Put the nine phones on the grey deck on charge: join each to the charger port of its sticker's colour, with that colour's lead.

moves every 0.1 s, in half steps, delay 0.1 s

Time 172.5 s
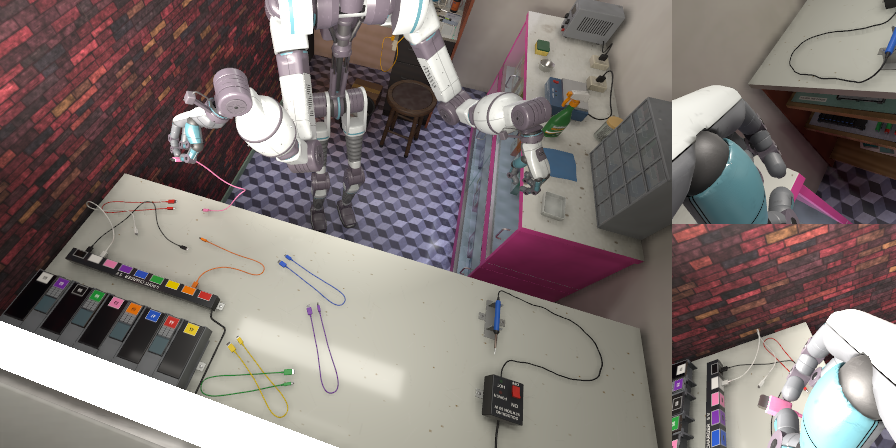C560 R402677401467572439427522565001t525544632i527575634m508556579e482733455 L666727422500600500446500584002t524458633i527425635m509446593e638739535

R490374467495470533500e471458454
R480388462502476527500e450450446
R469408461506482519500e449448449
R466428464504486513500e456454459
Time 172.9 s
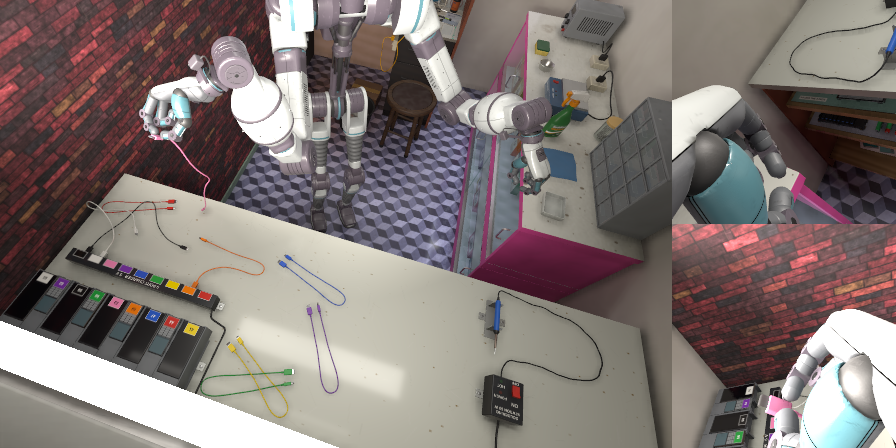C560 R400650394466564431412505547001t525544632i527575634m508556579e476724445 L667727422500600500446500584002t524458633i527425635m509446593e638739535

R472448471503490510500e466466471
R481464479e475476480
R490480488499498504500e487490491
hold
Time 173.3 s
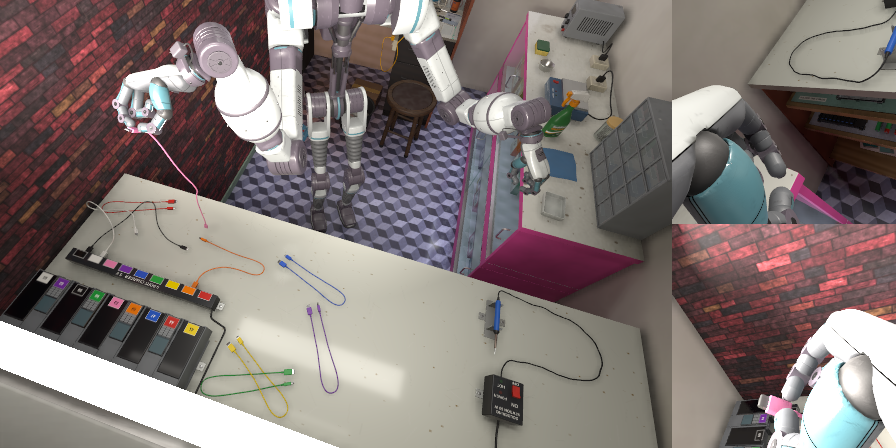C560 R394640388467564431410499543001t525544632i527575634m508556579e468715438 L667727422500600500446500584002t524458633i527425635m509446593e638739535

hold
hold
hold
R496524499
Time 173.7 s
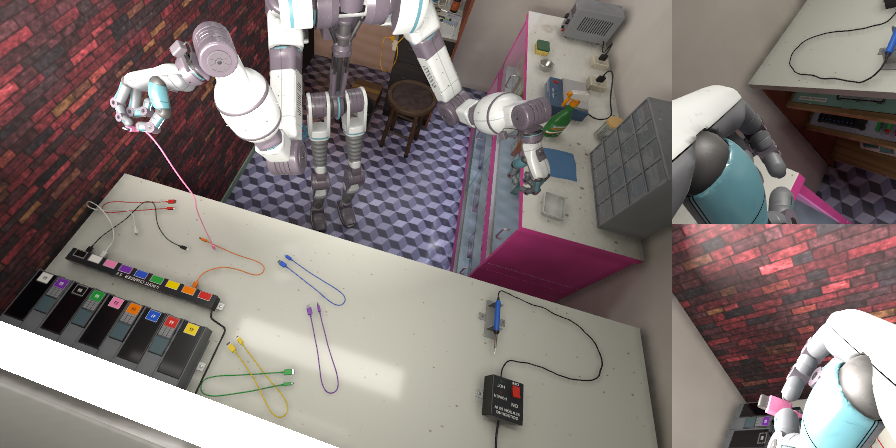C560 R394640388466563430409498542001t525544632i527575634m508556579e468715438 L667727422500600500446500584002t524458633i527425635m509446593e638739535

R491550499
R485580498501500502500
R477596501501502502500e499576565
R470614499506502500500e494576571
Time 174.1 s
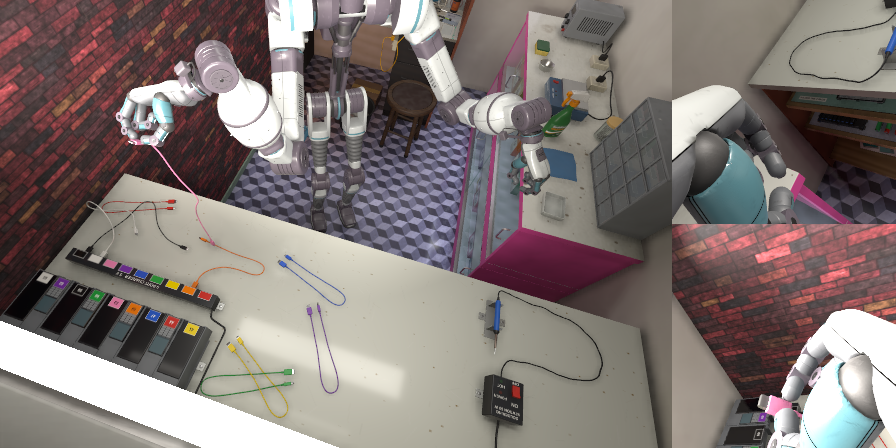C560 R392653388466563430409497542001t525544632i527575634m508556579e469723444 L667727422500600500446500584002t524458633i527425635m509446593e638739535

R462620499514502498500e493564565
R453618498521502494500e489546552
R446616496526502490500e480530537
R439612493528502489500e473522529
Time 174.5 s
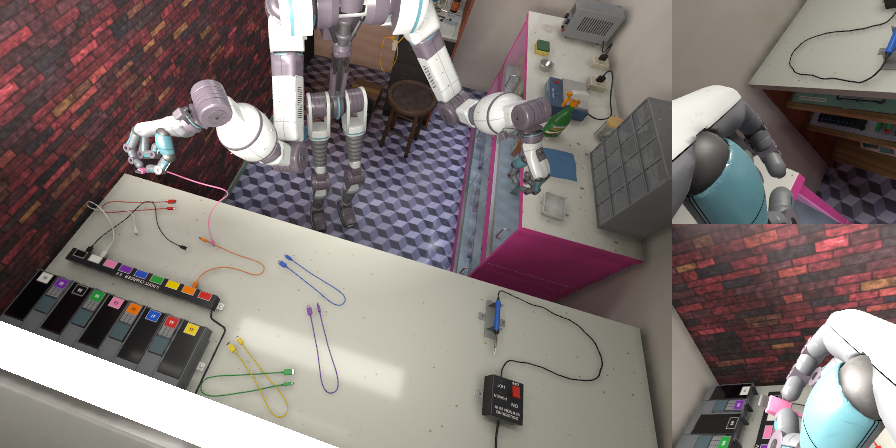C560 R383678388467572439410495543001t525544632i527575634m508556579e467736458 L667727422500600500446500584002t524458633i527425635m509446593e638739535

R435612493528502489500e470520524
R433610493528502489500e466514519
R432608496526500488500e465510515
R430608496526500488500e462506512
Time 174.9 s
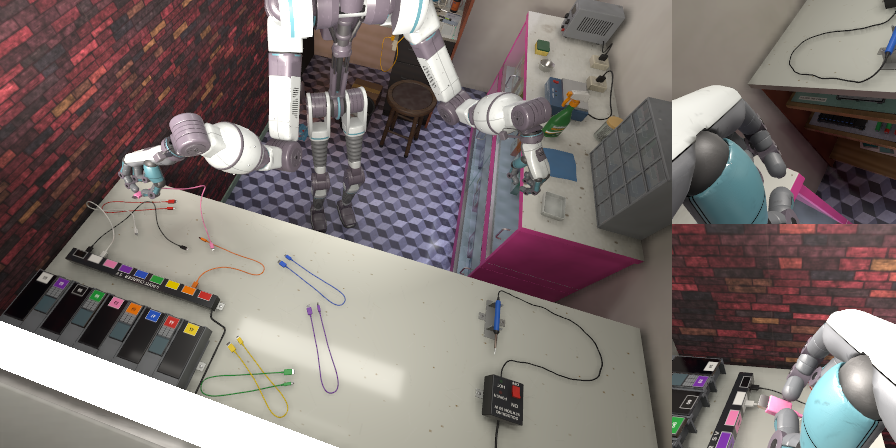C560 R369704387473586456410493543001t525544632i527575634m508556579e461740463 L667727422500600500446500584002t524458633i527425635m509446593e638739535

R429608494526500488500e460504506
R429608493525500486500e457498503
R429610493523500485500e454494499
R427608495523502485500e451488496
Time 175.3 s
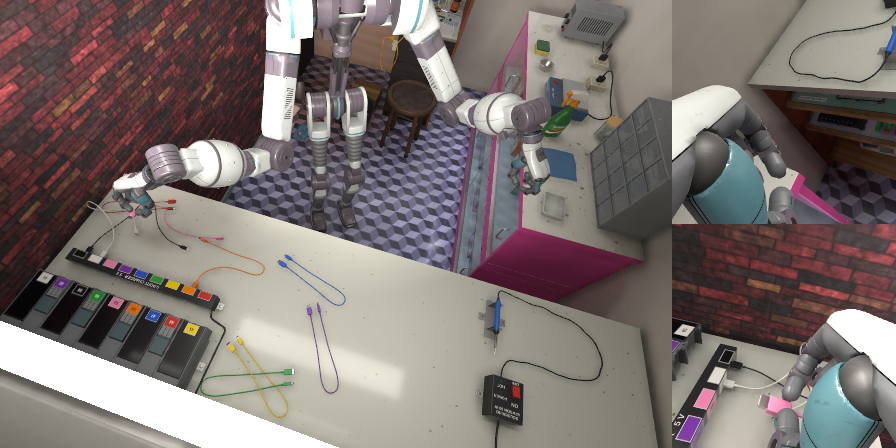C560 R354728386482595473409495542001t525544632i527575634m508556579e452741465 L667727422500600500446500584002t524458633i527425635m509446593e638739535

R429610494523500485500e448486495
R430606490519500486500t502511495i502489495e447480491
R431606488515500487500e446478489
R440598481508500491500e453480491
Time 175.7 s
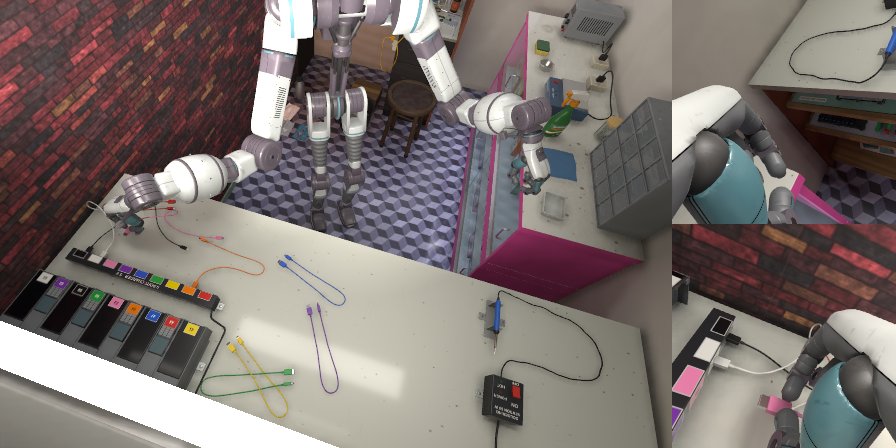C560 R340752386493599489409499542001t525544632i528574635m508556579e441738463 L667727422500600500446500584002t524458633i527425635m509446593e638739535

R449586472
R460566466
R470550465499500502500
R481532466
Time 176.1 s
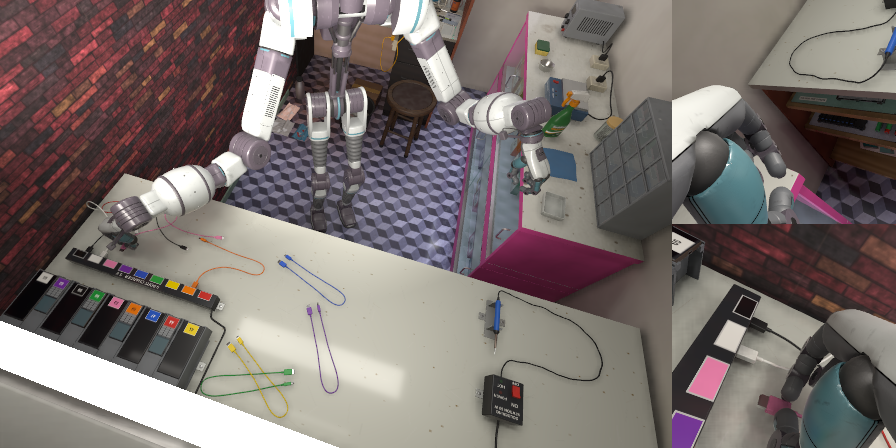C560 R330770380497600492409500542001t525544633i528574635m508556579e432733461 L667727422500600500446500584002t524458633i527425635m509446593e638739535

R489520470
R495508483
hold
hold
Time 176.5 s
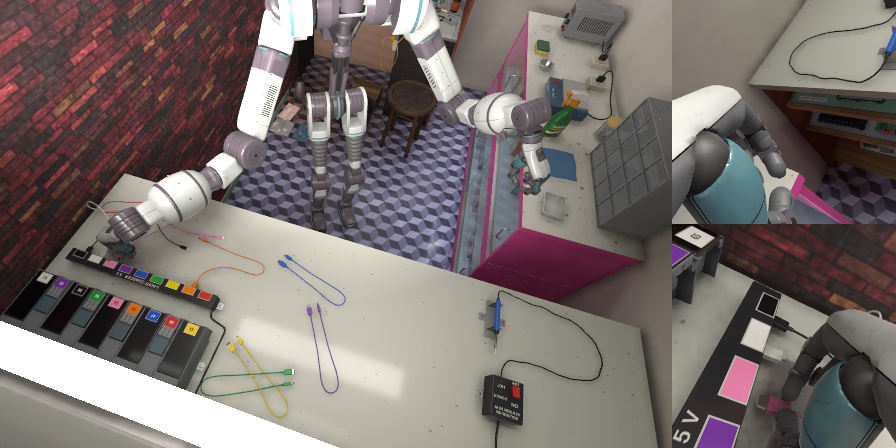C560 R328774375496600491409500542001t525544633i528574635m508556579e428729458 L667727422500600500446500584002t524458633i527425635m509446593e638739535

hold
hold
hold
hold
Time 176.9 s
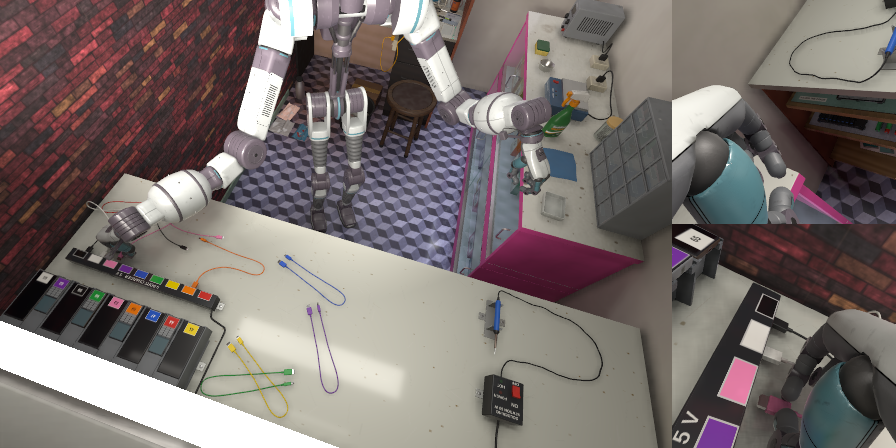C560 R328774375496600491409500542001t525544633i528574635m508556579e428729458 L667727422500600500446500584002t524458633i527425635m509446593e638739535

hold
R500500500
hold
hold
R498498494504500499500
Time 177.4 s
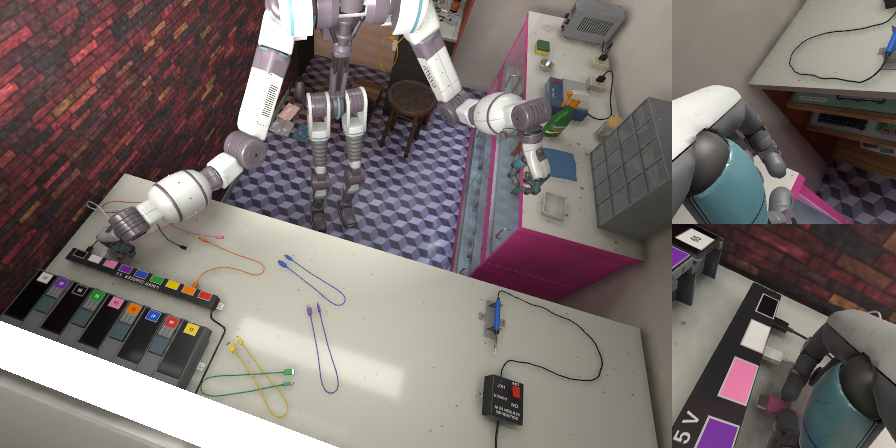C560 R328774375496600491409500542001t525544633i528574635m508556579e428729458 L667727422500600500446500584002t524458633i527425635m509446593e638739535

R496496487507502496500
R496496487507504496500
R497500490
R497500497502500499500
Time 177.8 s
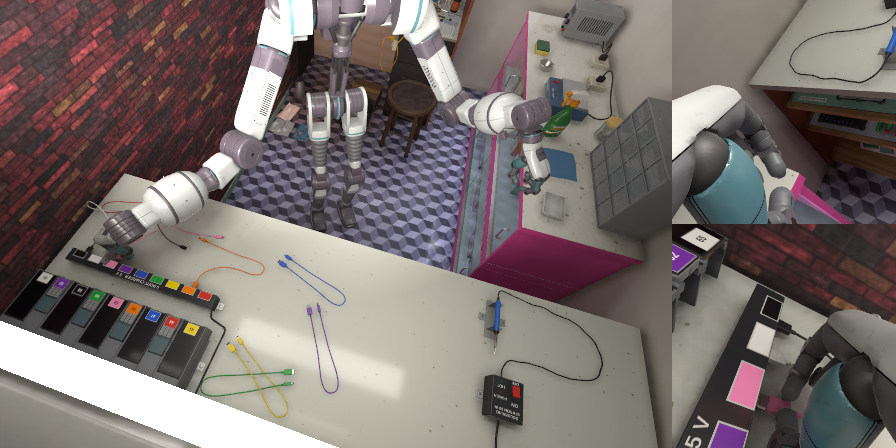C560 R327773373498600495410500543001t525544633i528574635m508556579e426725455 L667727422500600500446500584002t524458633i527425635m509446593e638739535

hold
hold
hold
hold
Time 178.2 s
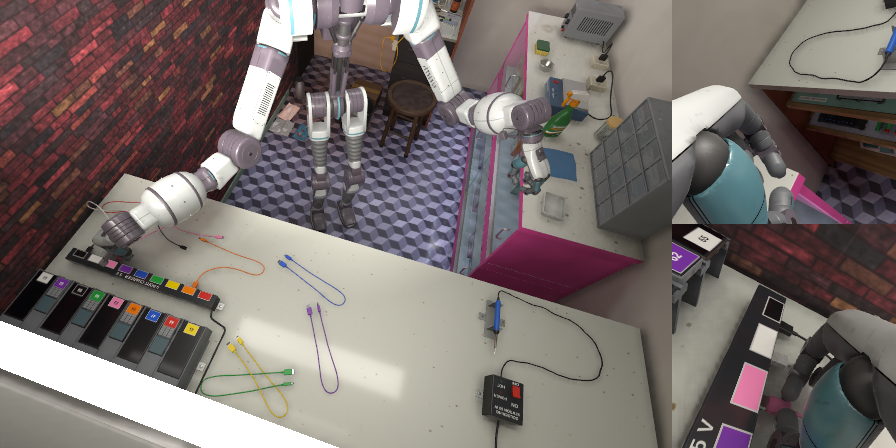C560 R327773373498600496410500543001t525544633i528574635m508556579e425724454 L667727422500600500446500584002t524458633i527425635m509446593e638739535

hold
R502502499501500504500
R502504499504502507500
R499504498504502507500
R496502495
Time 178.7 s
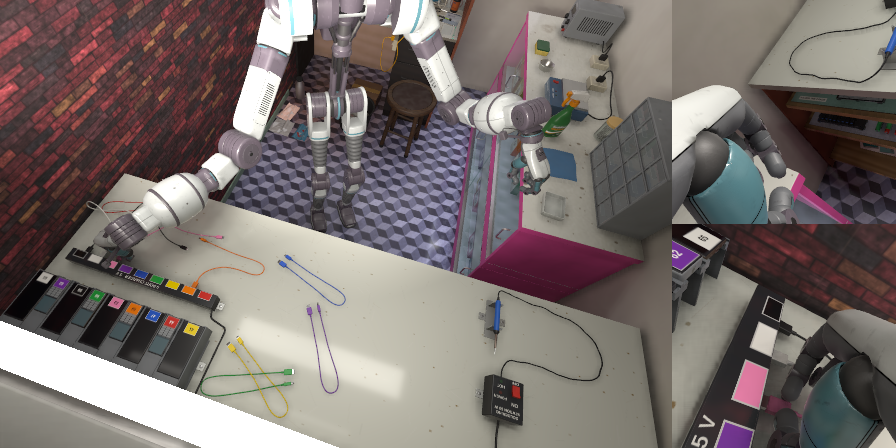C560 R327774373495600498410496544001t525544633i528574635m508556579e425724454 L667727422500600500446500584002t524458633i527425635m509446593e638739535

R498500494
R499500496
R499500496
hold
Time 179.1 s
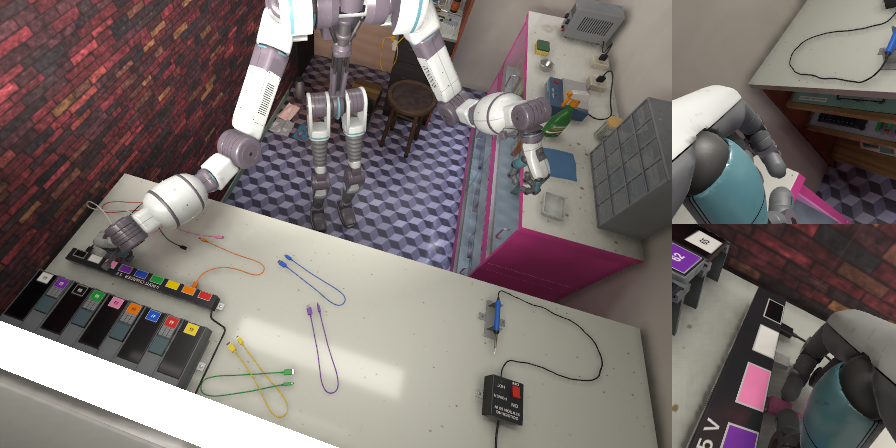C560 R327774372494600498410495544001t524544633i528574635m508556579e425723454 L667727422500600500446500584002t524458633i527425635m509446593e638739535

hold
hold
hold
R499502498492498494500t504513494i502487493
R498502499487496491500t504516492i502484491
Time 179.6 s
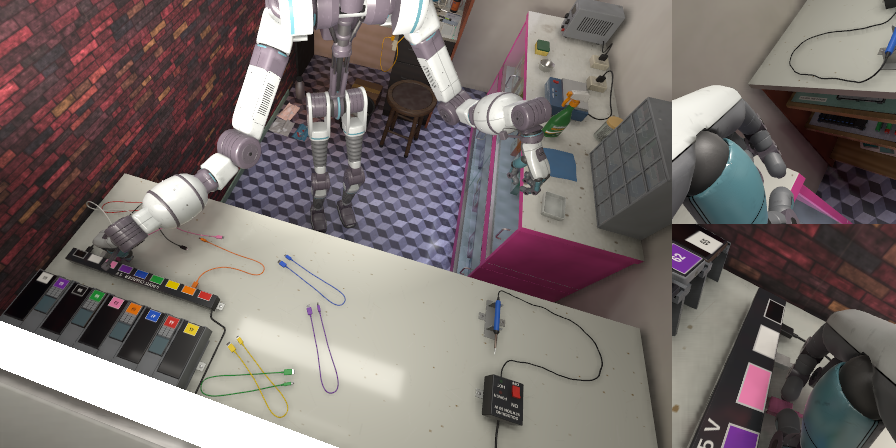C560 R326774372494600498410495544001t524544632i528574635m508556579e425723454 L667727422500600500446500584002t524458633i527425635m509446593e638739535

R499502496491496499500
R501502496498498507500t504517492i502483491
R500502494
R499500490
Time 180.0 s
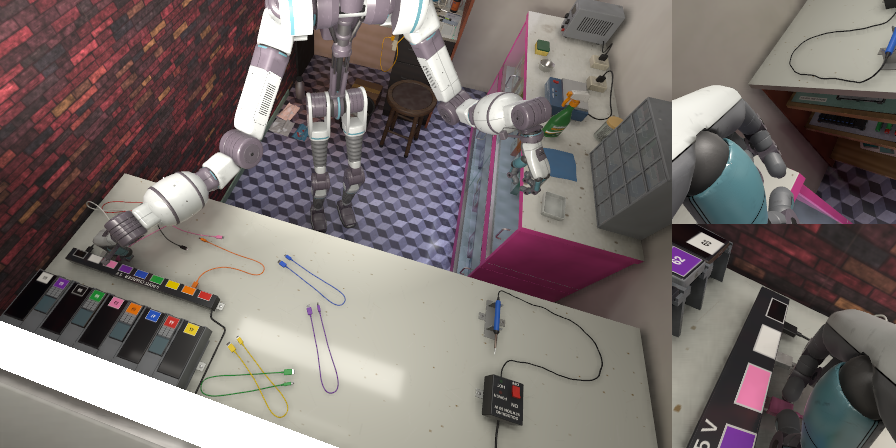C560 R326774372495600492409499542001t524544633i527574635m508556579e426726456 L667727422500600500446500584002t524458633i527425635m509446593e638739535

R499500490
R500500492499500498500
R498500492
R497500490
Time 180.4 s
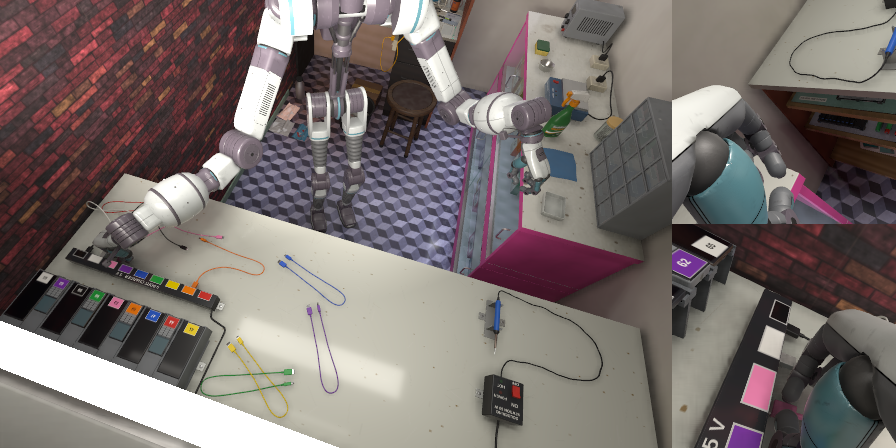C560 R326774371494600492409498542001t524543634i527574635m508556579e426725455 L667727422500600500446500584002t524458633i527425635m509446593e638739535

hold
Rt504518490
hold
hold
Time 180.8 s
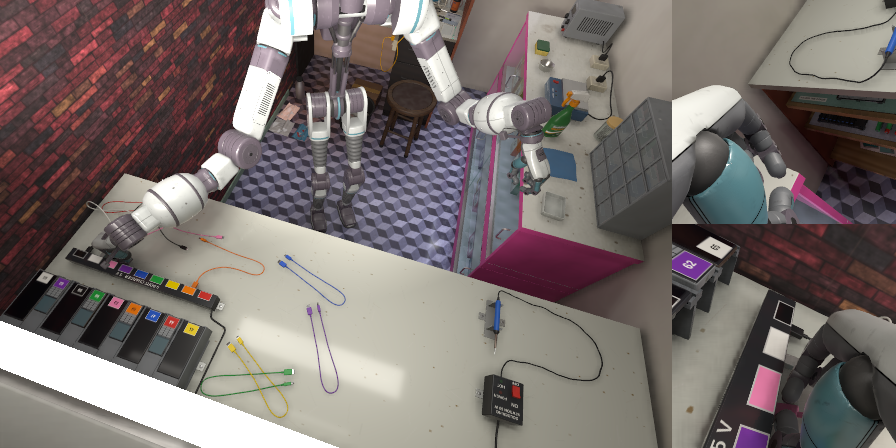C560 R326774370495600492409499542001t524543634i527573635m508556579e425724454 L667727422500600500446500584002t524458633i527425635m509446593e638739535

hold
R500500500t503513493i502489494
Rt501505498i501496498
Rt500499500i500501500
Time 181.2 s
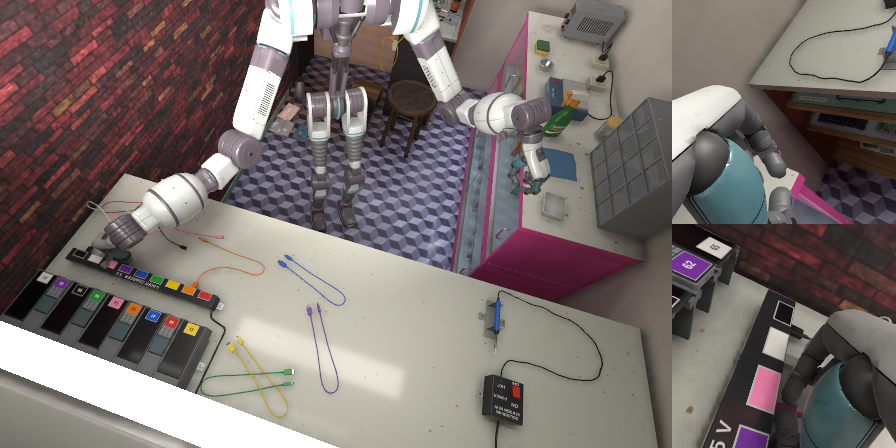C560 R326774370495600492409499542001t525543634i527573635m508556579e425724454 L667727422500600500446500584002t524458633i527425635m509446593e638739535

hold
Rt500499500
Rt500497500i500502500m500499503
Rm500498508
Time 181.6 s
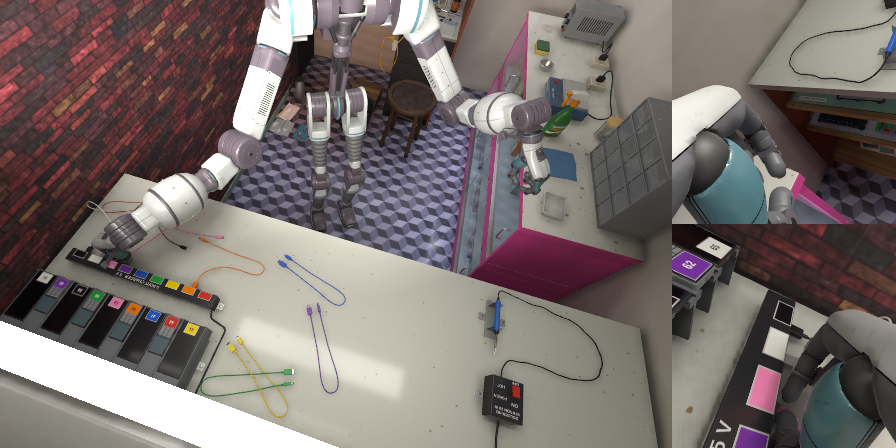C560 R326774370495600492409499542002t525542634i527574635m508556579e425724454 L667727422500600500446500584002t524458633i527425635m509446593e638739535

Rm500498509
R501500504m500499509
R504500513498498499500t500500499m500500506
R505502524497498497500t499501499m500501504
